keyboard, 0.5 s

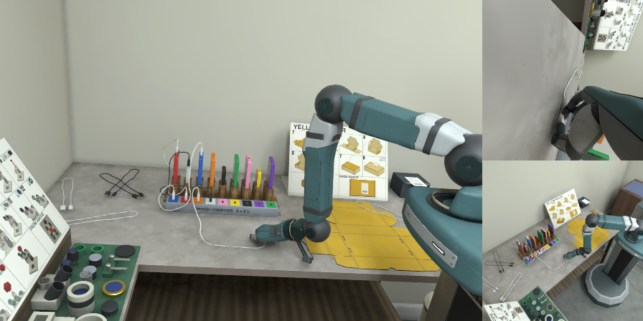R 141 706 1132, -8 60 80, -100 -3 -8, 3, tips 17 34 106, 19 57 108, 6 45 63. Base. Camera 707, 4 37 93, 100 -10 0

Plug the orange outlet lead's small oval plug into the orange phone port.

> r33 k6 e3 x3 thumb -1 -4 2 index -1 3 2
